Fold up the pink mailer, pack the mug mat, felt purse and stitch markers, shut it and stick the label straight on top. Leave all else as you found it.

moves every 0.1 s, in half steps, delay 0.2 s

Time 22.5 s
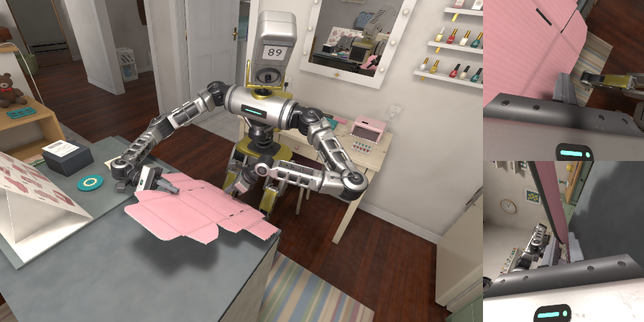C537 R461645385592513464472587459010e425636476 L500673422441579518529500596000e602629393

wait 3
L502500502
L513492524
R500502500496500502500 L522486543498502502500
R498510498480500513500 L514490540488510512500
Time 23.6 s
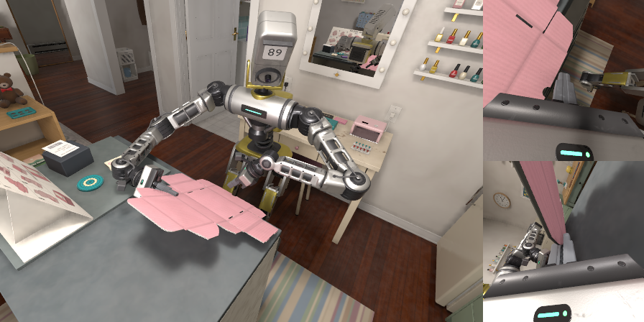C537 R461647385591516462464578448003e425637477 L502671429436575516535510593000e605630394

R506532510449500536500 L490512504475524527500
R509530514447500536500 L490516496485516517500
R513524518445500538500 L490516490494506506500
R515516521444498540500 L494510492
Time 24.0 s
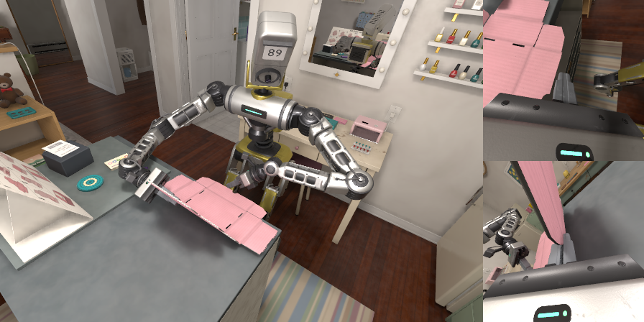C537 R461654386586523454448544426003e424642483 L501674430424564516547536581000e610632397

R515516523444498540500 L498504498
R515520521445500538500 L500502498500500500500
R513522520451500536500
R506522512471500523500
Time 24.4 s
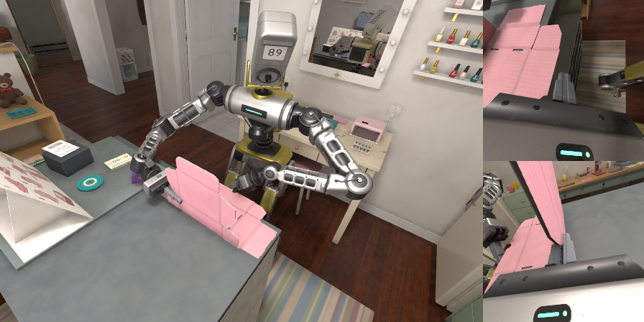C537 R465656390579525444443495418003e422647493 L499676429423562516548539578000e610633397

R500520504488500510500
R498518498
hold
hold
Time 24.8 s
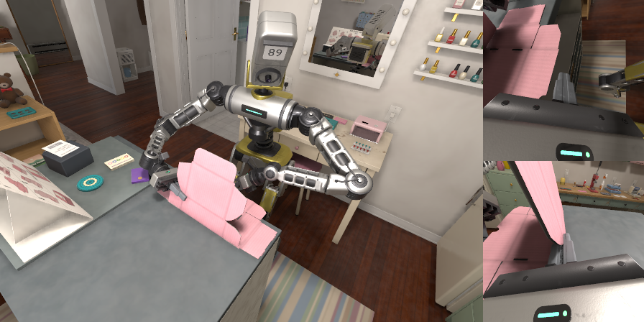C537 R467657394574523437446465423003e422650500 L499676429423562516548540578000e610633397

hold
hold
L498502496
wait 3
L492488492
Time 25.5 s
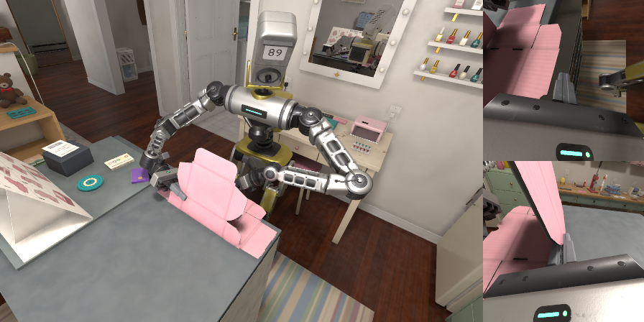C537 R467657394574523437446465423003e422650500 L499676429423562516548540578000e610633397

L485474485
L485462483
R498518496506500498500 L487456482504498498500
R496516494522498487500 L483452477514490487500
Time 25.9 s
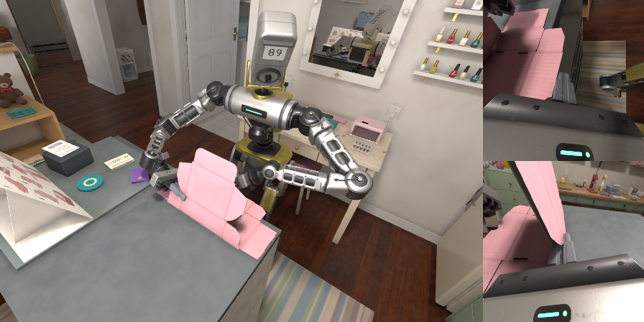C537 R466657393574523437446464424003e422650500 L498672427423562516548539578000e608632396

R494514488537498477500 L477456471525480475500e457458472
R493514486547498470500 L475466467529472469500
R500516490547496468500 L475478463529468467500
R508516498535494477500 L474488455525472471500
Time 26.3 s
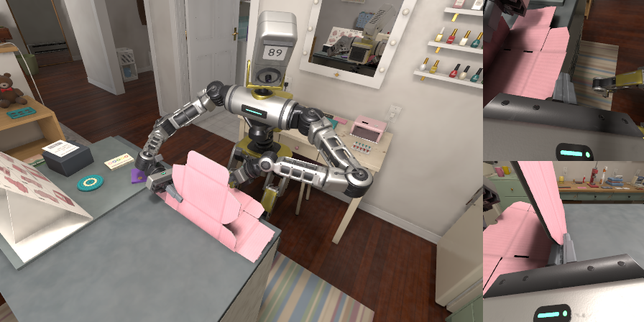C537 R464656390575525439443479421003e422649497 L495663424430569518544522587000e604625392

R514518503 L474492443517476477500
L477494431508484488500
L483496435
L484506441
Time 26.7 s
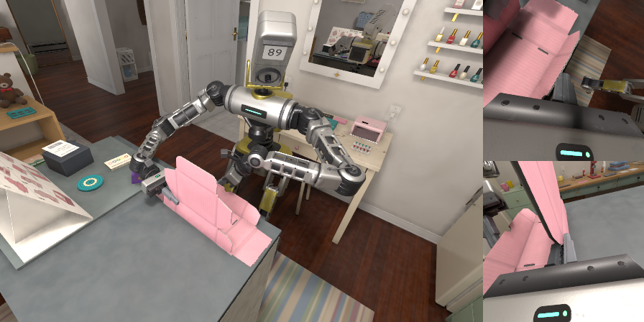C537 R462656388577525442441497420003e422646492 L491660416441578519531500595000e594620389

L480514449
L487514466
hold
L500504490
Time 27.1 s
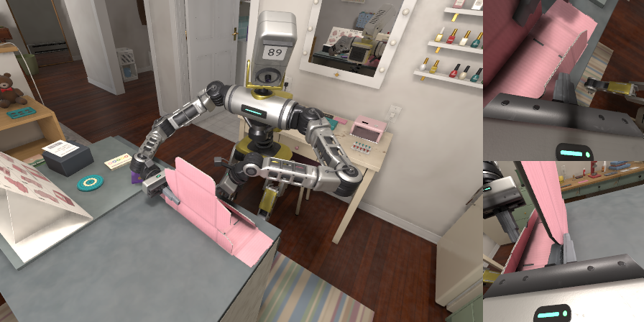C537 R463656388577525442440498420003e422646492 L487661406441579519530499595000e592620388

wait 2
L506500494
L528488509
L557476524500498500500
L579478519502504506500
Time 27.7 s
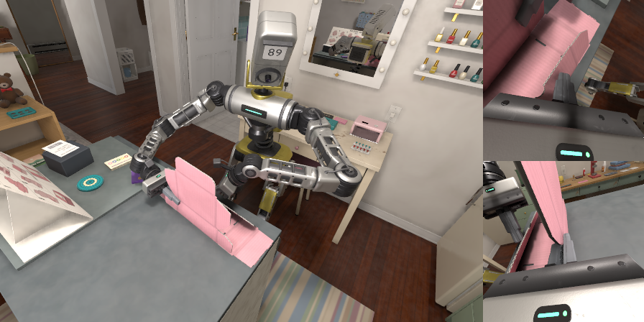C537 R463656388577525442440498420003e422646492 L488661406441578519530499595000e592621388

L590488505504510512500
L596498490507514516500
L595506482507518518500
L591514466507522514500
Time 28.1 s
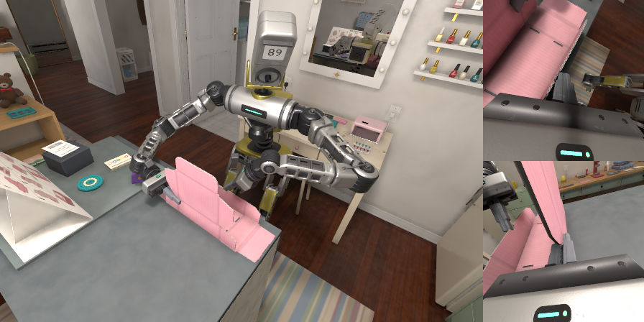C537 R463656389579525444442499418003e422646492 L503656409438575522533500594000e608619393

L584520453504524510500
L580522447504526508500
L572522449504526508500
L547516466502516506500
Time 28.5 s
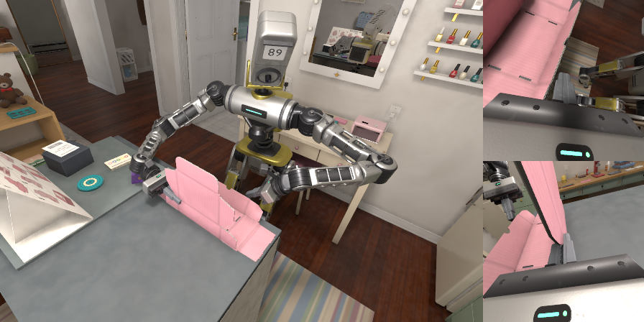C537 R463656389579525444443499418003e422646491 L522659402435568534546500589000e627618404

L520508487500508502500
hold
hold
hold
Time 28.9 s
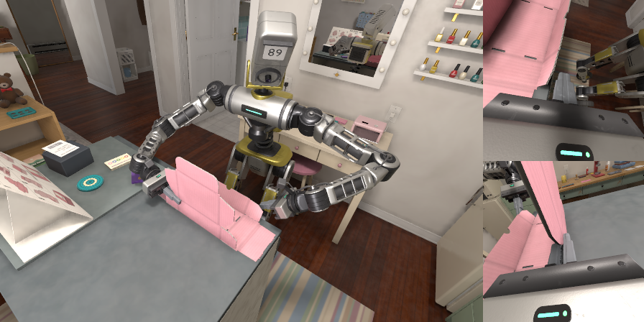C537 R463656389579525444443499418003e422646491 L533662395437564544557500582000e629618407

hold
hold
L483502473500502500500e475504479
L466502447
L456500440502502498500
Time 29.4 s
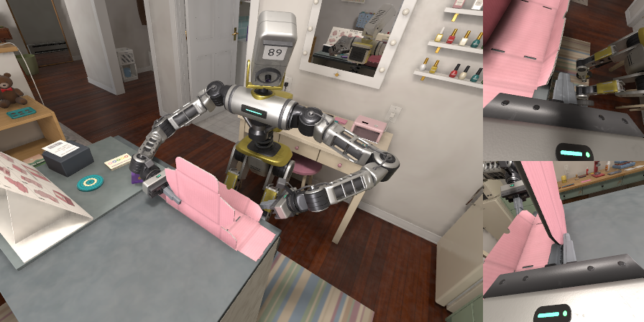C537 R463656389579525444443499418003e422646491 L533662395437564544557500582000e629618407

L452502448500504498500
L443500466500508500500
L438502488500510500500
L438502510500514500500
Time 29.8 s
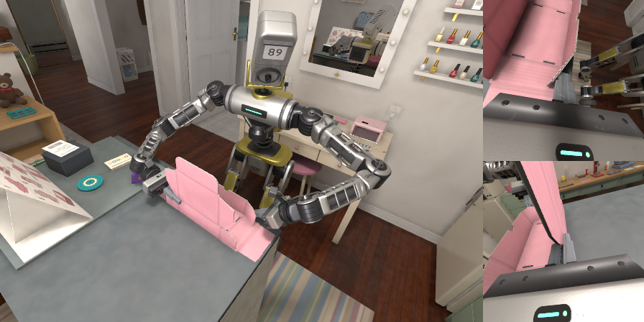C537 R463656389579525444442499418003e422646492 L524662384439564546560500580000e618622399

L445504528498516500500
L454506542498516500500
L466510549500514500500
R504520504 L480514547500512500500e488504496
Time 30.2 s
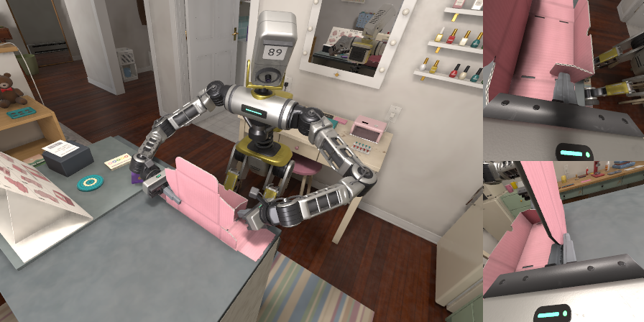C537 R463656389579525444443499418003e422646491 L512662386444564552568500574000e605625393

L492518542500508500500e498504500
L497512524e504502502
L500504500
L498490456502490500500
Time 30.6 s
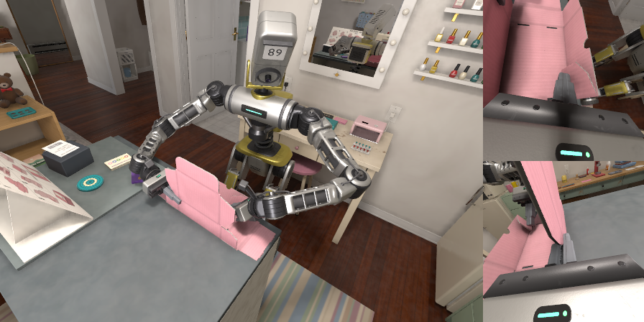C537 R464656389579525445443499418003e422646491 L507665395449565556574500567000e602626392

L501482416502478502500
L520484401502478504500
L542492404504482504500
L555500410504486506500
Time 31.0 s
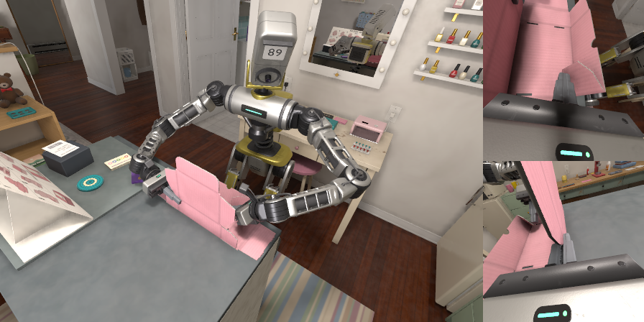C537 R464656389579525445443499418003e422646491 L507663388444564553569500573000e602625392

L555504412504486506500
L527502411504484504500
L492502406502480502500
L464502403500476500500
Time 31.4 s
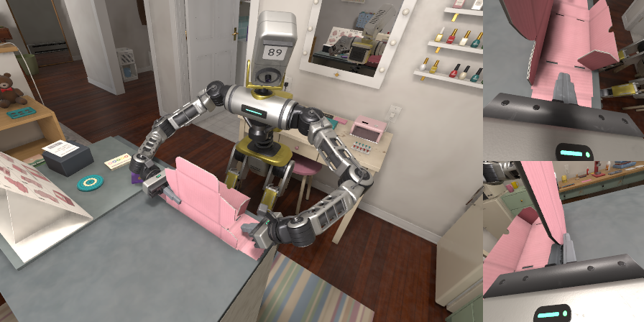C537 R464656389579525445443499418003e422646491 L517662368436560548560500580000e604625392

L449502412500480502500
L437502472502504506500
L437504536506526510500
L472504565504524508500
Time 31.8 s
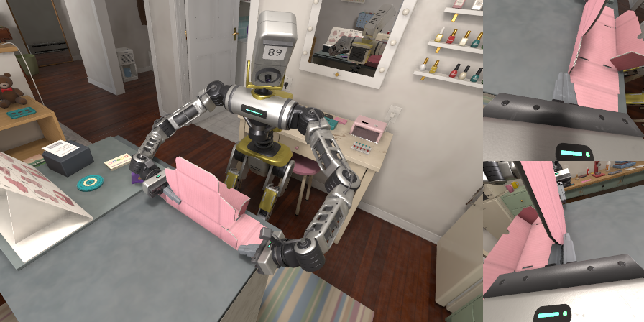C537 R464656389579525444443499418003e422646491 L513662348428558539547499588000e589625389

L511504566e572508509
R504520504506500500500 L521500565500490500500
L505498566502478500500
L482496563500468500500
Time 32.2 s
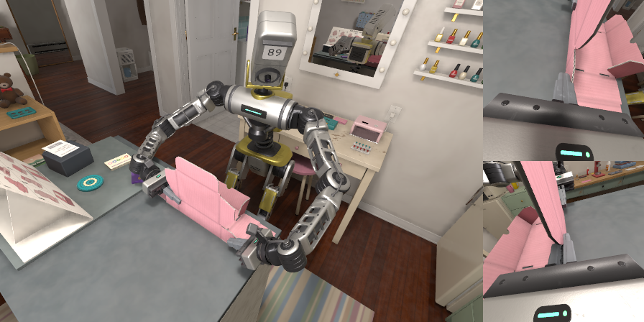C537 R464656389580525445443499418003e422646491 L507663358431553549558500581000e587627389

L466496553500462500500
L452494540502462502500
L443492522502468502500
L444490500500478502500
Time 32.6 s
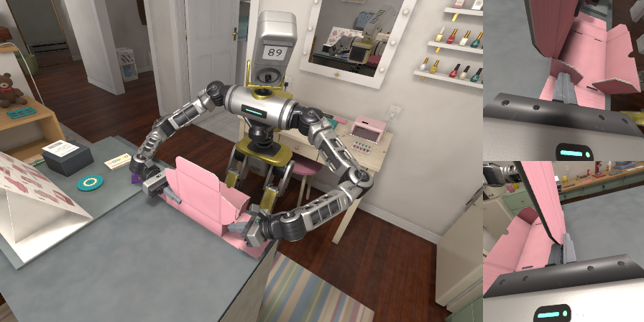C537 R464656389580525445443499418003e422647491 L504662371422554533539500592000e606627394

L453490486500486500500
L473496485
L496500496500502500500
L533504515498522498500
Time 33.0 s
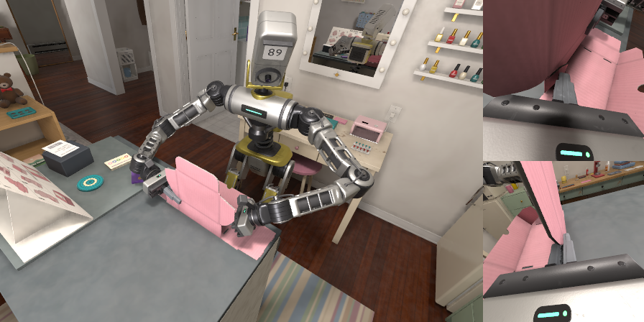C537 R463656389579524444442500418003e422647492 L493661373417553518521500598000e604626393

L571506523498540494500
L592502508493540484500
L596498488487532472500
L593494476483526467500
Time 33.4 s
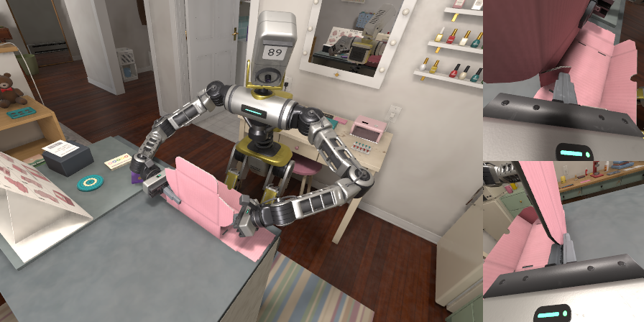C537 R463656389579525444442500419003e422647492 L500661375422555529535500594000e606626393

L587494473483520467500
L559496480489512476500
L526498491496506490500
hold
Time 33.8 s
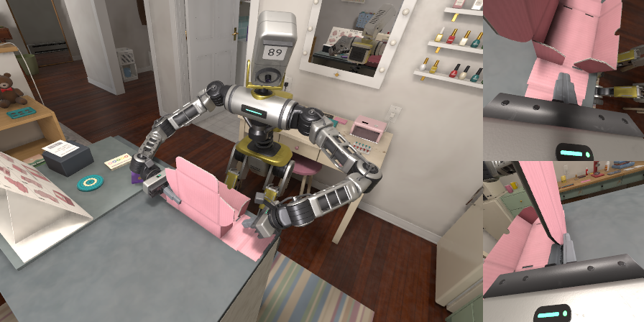C537 R463656389579525444442499418003e422647492 L519660371442573535552501585000e610620394

hold
L500500498
hold
L508500498500500498540
R502514504504498498500 L550502492498502492540
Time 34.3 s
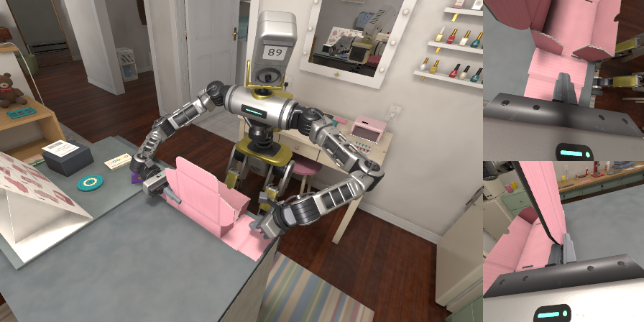C537 R464656389579525444442499418003e422646492 L523659370446576535554500584000e610619394

R502506504504498496500 L595502484493502486540
R502500504502498494500 L615502480491502484540e557474530
R500490504500498494500 L607508482493504486540
R498472504498500492500 L566534491498504492530
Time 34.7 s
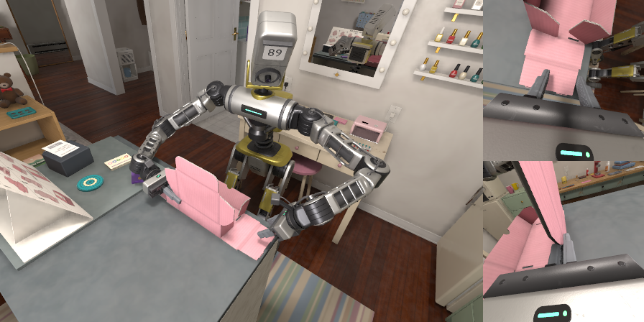C537 R464656389580524444443500418003e422647492 L536660368451581533555499583067e616617396

R496460502496500490500 L520556503502502500500
R498474500496500492500 L483544517506500506500
R500494500 L459516530506500508500
R502514500502500502500 L444498540511498516500
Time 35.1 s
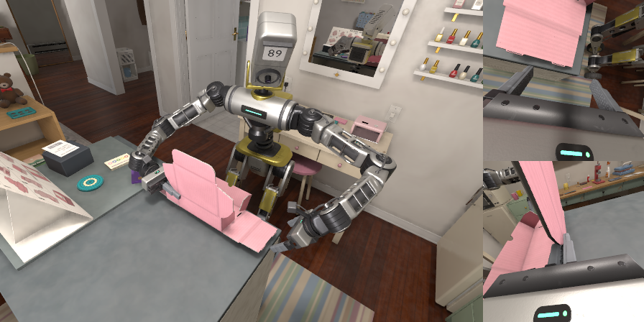C537 R463650390581518444443502418003e422647493 L547667367455583533557498582110e622616401

R502528498504500506500 L438490544515494521500
R506534496504500508500 L438480546511482520500
R514528495502498504500 L438472546502470512500
R508524498502500502500 L447474536486458505500
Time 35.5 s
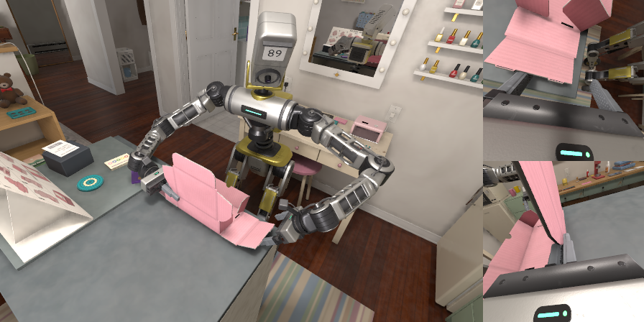C537 R462654390580524445443502418003e421646493 L536666375444574537553498585110e622618401

R502518498e500494500 L453478528472454499500
Re498496502 L455480524466458495500
R502520498 L451478518466466493500
L446478506467480485500
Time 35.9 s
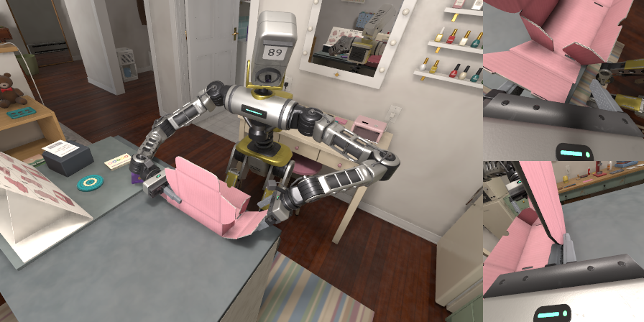C537 R464656390580524446444501417003e422646492 L525661382435576508525511596110e627616404

L446478492469492477500
L447484480475504469500
L451490476481512465500
L457498484484518459500
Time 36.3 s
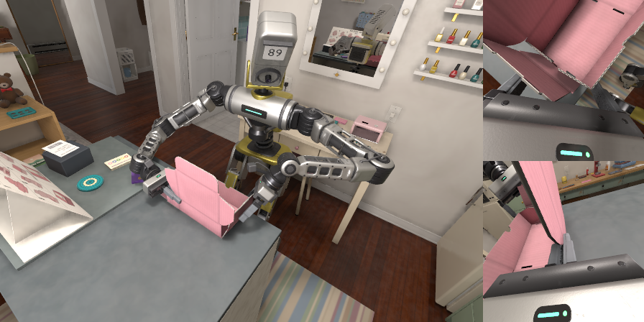C537 R464656389580524444442501418003e422646492 L514656384446582481516532593110e619615398

L462502495486520454500
L464506503490520458500e399472472
L460512512499520464500
R510520504504494502500 L460518514511522474500
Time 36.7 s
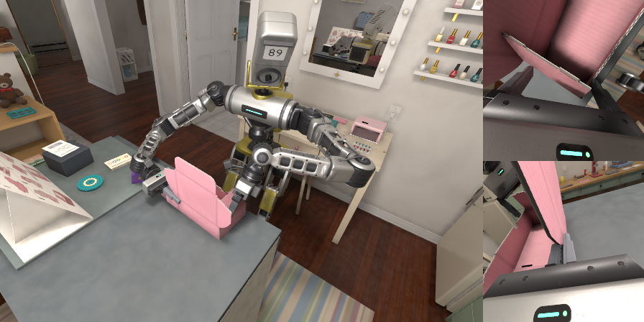C537 R463656389578525443441501419003e422646492 L507656381470593477538534586110e598611389

L460524514519520481500
R512520502 L470520509516512491500
hold
L486522505510504500500
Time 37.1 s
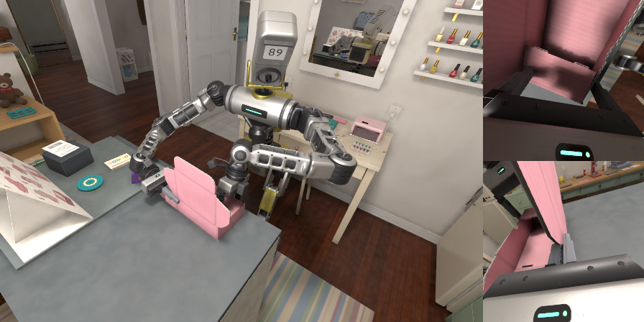C537 R462656389578525443441500420003e422646492 L502656384486598484554522582110e582608386

hold
hold
hold
L494522496512502494500
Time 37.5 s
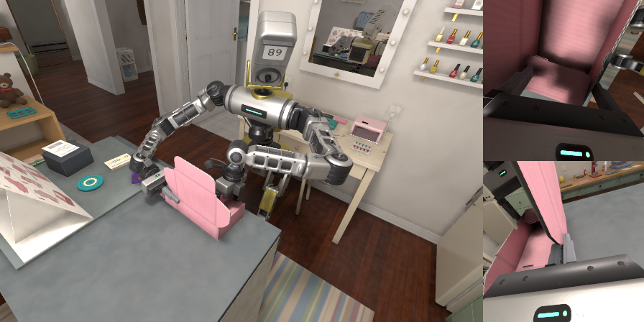C537 R462656389578525443441500419003e421646493 L500658385486598487556518581110e579608386

L492534496520504487500
L496542494515502483500
L500544490507500482500
L507540486499498482500
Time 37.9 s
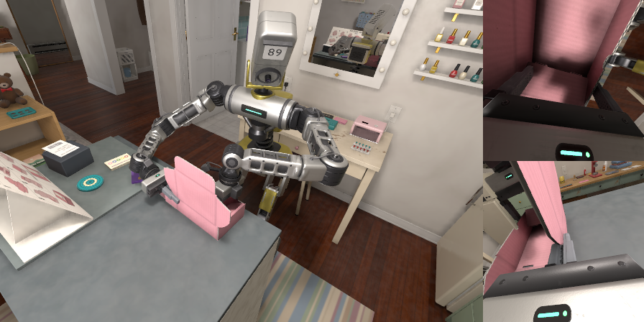C537 R462656389578525443441500419003e422646492 L499661386492600496559508580110e576609386

L515532479493496484500
L523520475491494486500
L529512471494494490500
R508520506504494500500 L529508471496492494500
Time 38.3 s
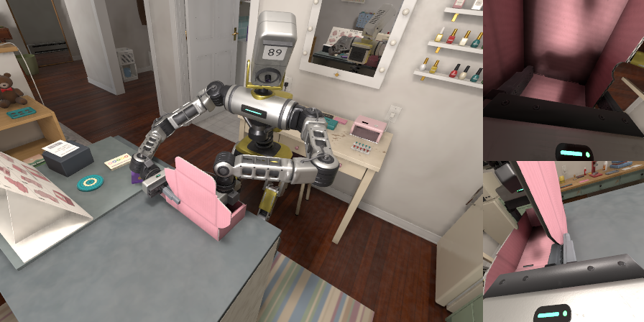C537 R463656389578525443441500419003e422646492 L501667384504600496559501581110e571611386

L529504473498492496500
L529502473498492494500
L529504473498492494500
L521510479500492496500
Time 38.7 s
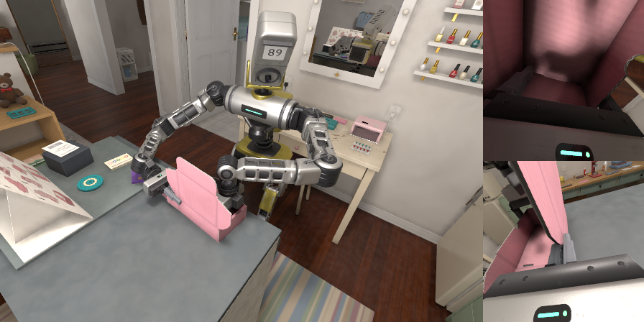C537 R464656389578525442441500420003e422646492 L505667380507600493557501582110e573610386

R498520508 L517516483
L508516492502494494500
L498514500502498496500
L490510512502502498500
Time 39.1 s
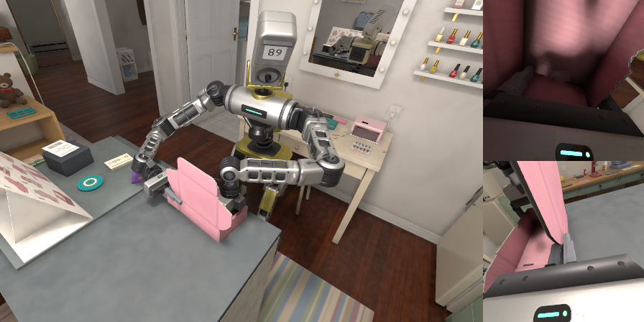C537 R464656388578525443441500420003e422646492 L506668379507600493557502582110e575610386

L485496523502504504500
L489466524506502508500
L499436516510498510500
L510416512510498508500
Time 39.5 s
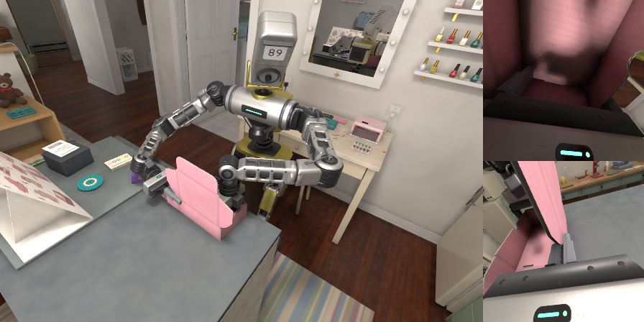C537 R464656389579524444442500419003e422646492 L505668383505600494560502580110e573611386

L518416511508498506500
L539452513
L555494512
L542518506
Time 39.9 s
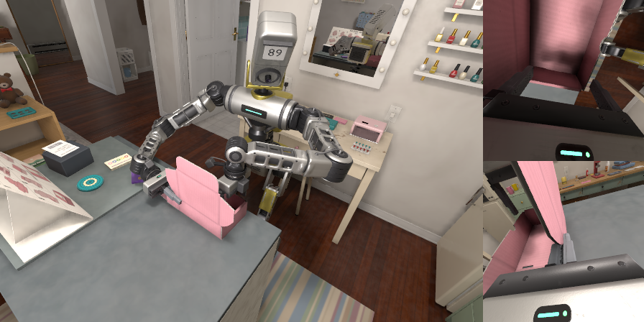C537 R464656389579524444442500418003e422646492 L507651386499600500559501581110e578605386

L518524501
L502526500
L500526500
L500524500
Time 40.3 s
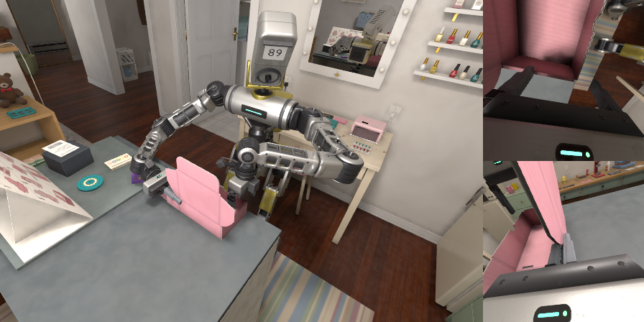C537 R464656389579525444442500418003e422646491 L515654387499600500559501581110e586606386

L500516500
L500488500
L500462500e492476500
L498462500
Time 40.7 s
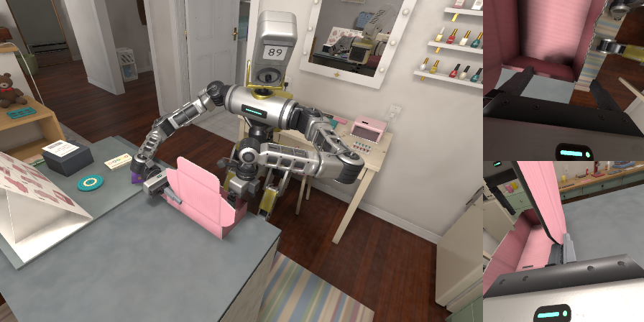C537 R464656389579525444442500418003e422646491 L515654387498600498558502581110e587607386

hold
hold
L500500498
hold
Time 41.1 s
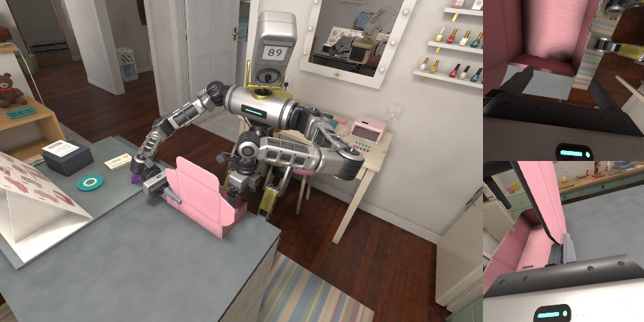C537 R464656389580524444443500418003e422646491 L514648387500600500559500581110e586603387

hold
L466508503496500502500
L436520504492498502500
L442544502492498496500
L468564497494498490500
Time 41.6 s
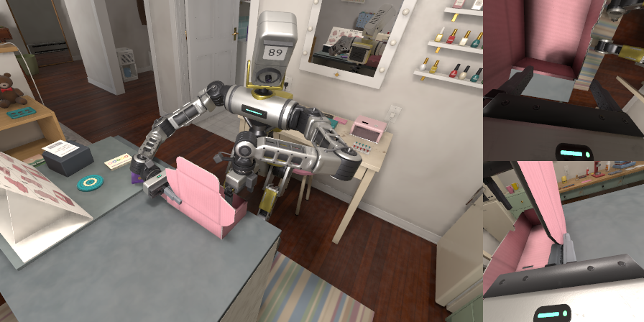C537 R464656389579524444443500418003e422646491 L510649388499600498559502581110e584603386

L486564491
L492552488498500496500
L495544486500500498500
L495540484
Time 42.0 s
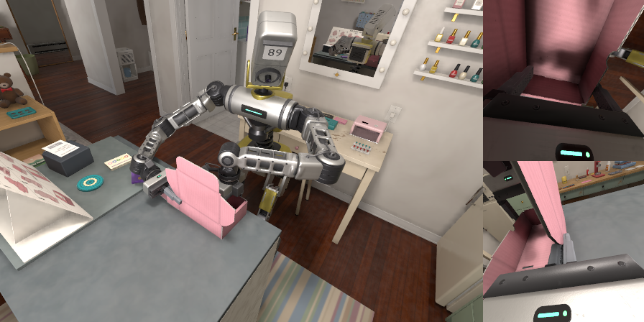C537 R464656389580524444443500418003e422646491 L504661387504600495558502582110e574607386

L507526482500498496500
L521512479496494494500
L527502479496492494500
L525500481498492496500
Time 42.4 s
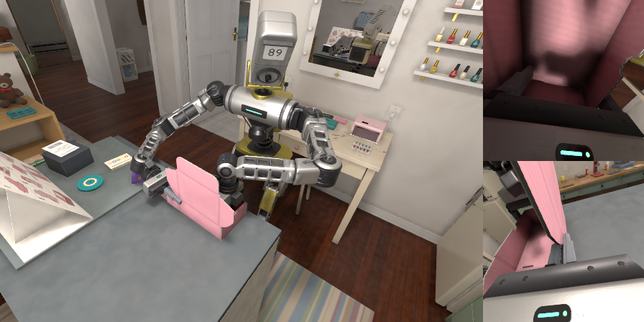C537 R464656389579525444442500419003e422646492 L504668384507600495557501582110e572611386

L523500481500490498500
L529502477498488496500
L527508479498488494500
L521516481500488494500
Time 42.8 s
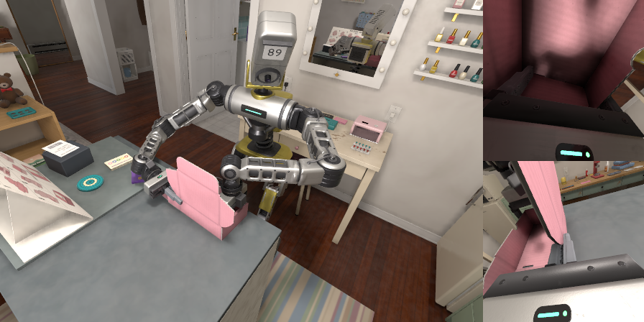C537 R465656388579523444442501419003e422646491 L508667382507600494554501584110e575611386

L519516483
hold
hold
L519518485502486488500
